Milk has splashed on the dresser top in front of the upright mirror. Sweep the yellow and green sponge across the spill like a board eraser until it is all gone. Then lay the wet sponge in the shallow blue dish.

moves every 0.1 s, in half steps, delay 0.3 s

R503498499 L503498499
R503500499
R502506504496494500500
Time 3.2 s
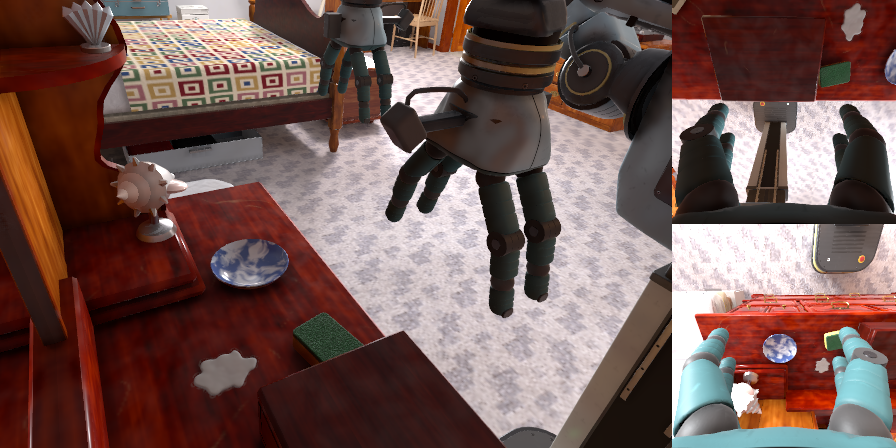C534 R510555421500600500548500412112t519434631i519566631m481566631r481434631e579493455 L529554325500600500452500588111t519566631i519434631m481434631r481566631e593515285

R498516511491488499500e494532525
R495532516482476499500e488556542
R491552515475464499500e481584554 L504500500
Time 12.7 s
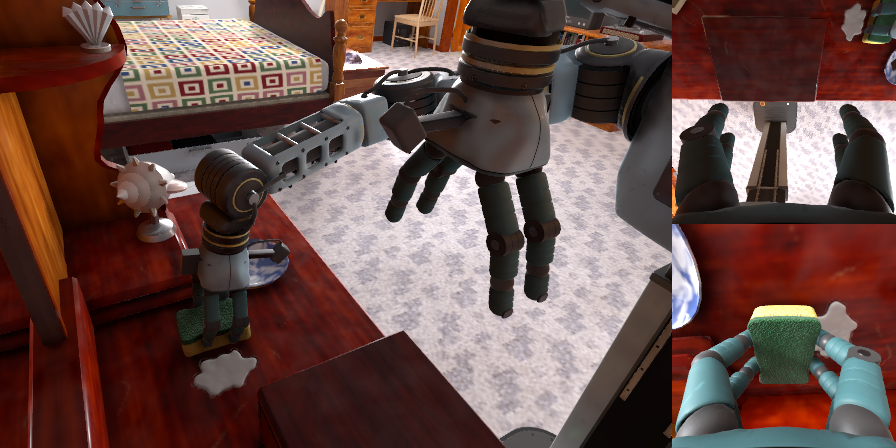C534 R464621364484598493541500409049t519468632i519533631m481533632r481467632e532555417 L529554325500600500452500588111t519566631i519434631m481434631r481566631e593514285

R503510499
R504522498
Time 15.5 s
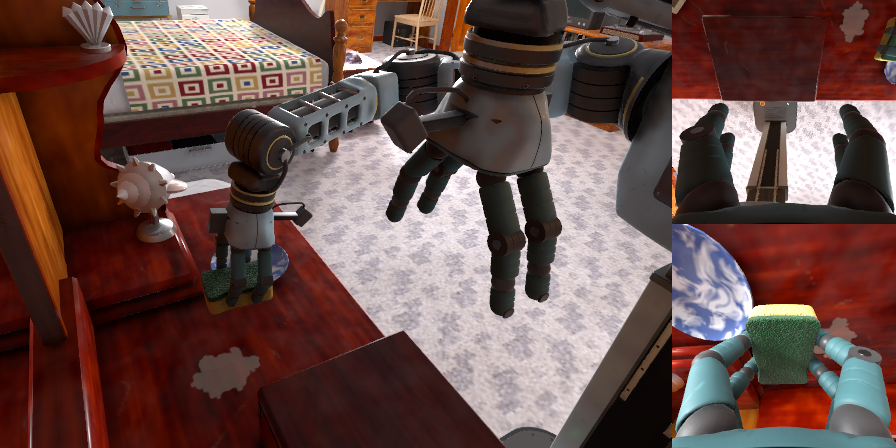C534 R472611378483598492541500409049t519468632i519534631m481533632r481467632e536551435 L530553325500600500452500588111t519566631i519434631m481434631r481566631e593515285

R495526577
R497540547
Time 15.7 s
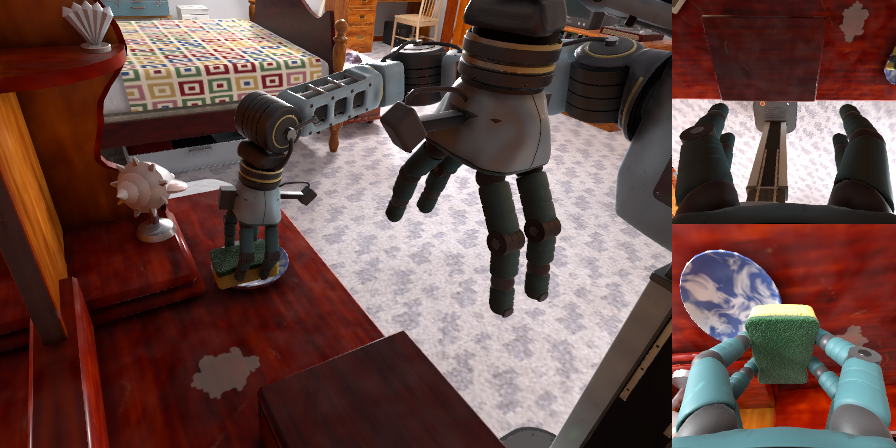C534 R472609388483598492541500409049t519468632i519534631m481533632r481467632e540549443 L529553325500600500452500588111t519566631i519434631m481434631r481566631e593515285

R502536524
hold
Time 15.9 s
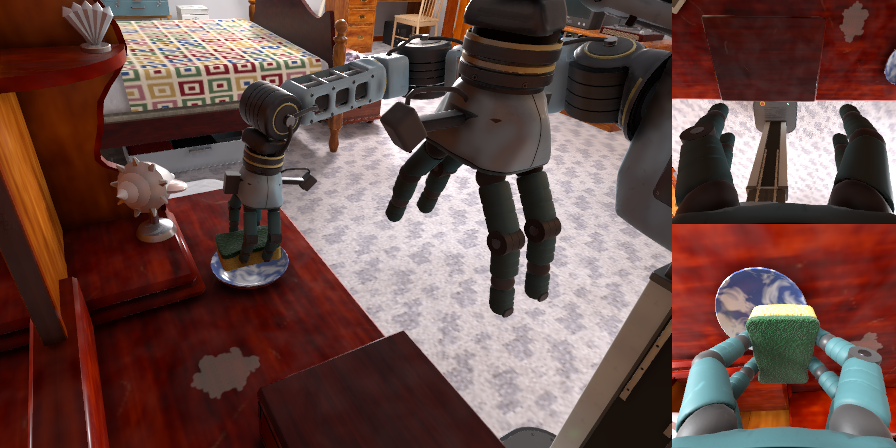C534 R472609400484598492541500409049t519468632i519534631m481533632r481467632e544548448 L530553325500600500452500588111t519566631i519434631m481434631r481566631e593515285

hold
hold
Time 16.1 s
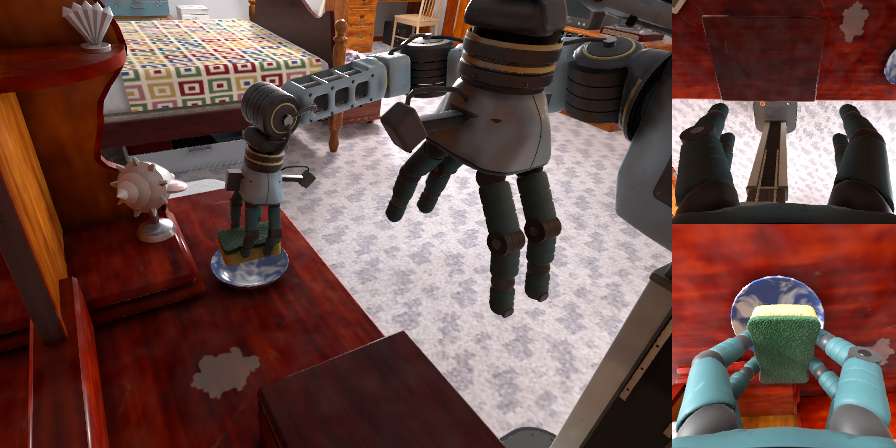C534 R472612403484598492541500409049t519468632i519534631m481533632r481467632e544548449 L529553325500600500452500588111t519566631i519434631m481434631r481566631e593515285

R503498499
hold
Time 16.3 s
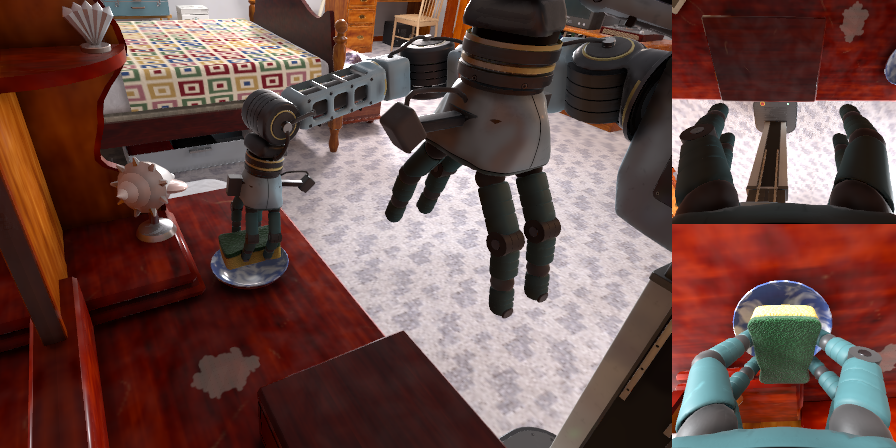C534 R471614404484598493541500409049t519468632i519534631m481533632r481467632e545548449 L529554325500600500452500588111t519566631i519434631m481434631r481566631e593515285

R501500498
R503512499
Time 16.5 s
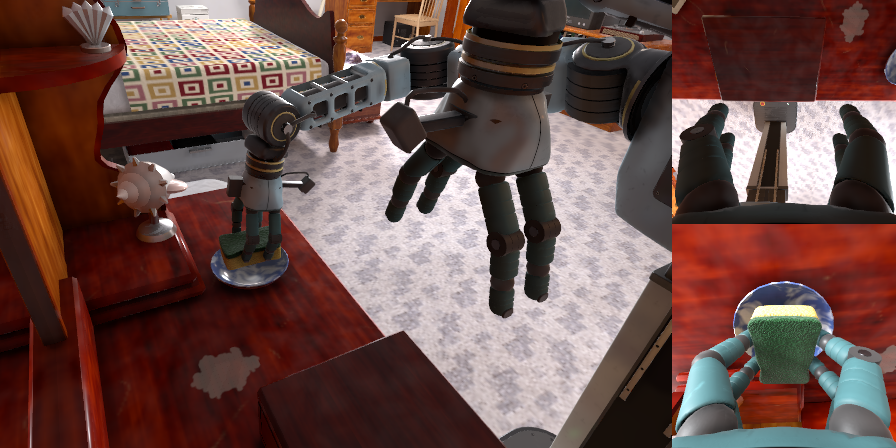C534 R472615404484598493541500409049t519468632i519534631m481533632r481467632e545548449 L529553325500600500452500588111t519566631i519434631m481434631r481566631e593515285

R502526501
R503536502
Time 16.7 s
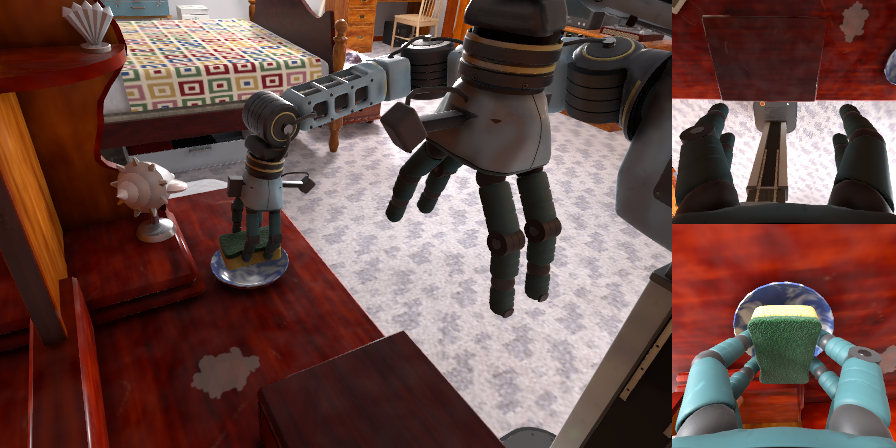C534 R472615404484598493541500409049t519468632i519534631m481533632r481467632e545548449 L529553325500600500452500588111t519566631i519434631m481434631r481566631e593515285

R503538502e493508489
R503528502e494504491
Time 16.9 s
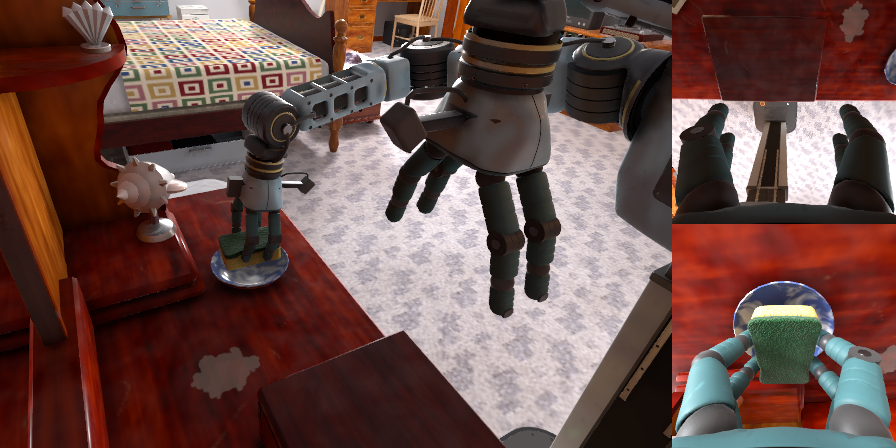C534 R471615404484598493541500409049t519468632i519534631m481533632r481467632e545549449 L529554325500600500452500588111t519566631i519434631m481434631r481566631e593515285

hold
R503506499
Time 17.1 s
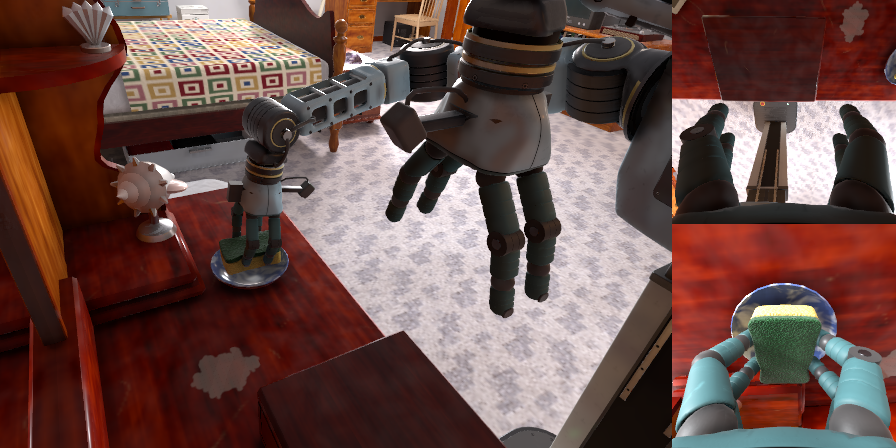C534 R471619404484598493541500409049t519468632i519534631m481533632r481467632e544550448 L529553325500600500452500588111t519566631i519434631m481434631r481566631e593514285

hold
hold
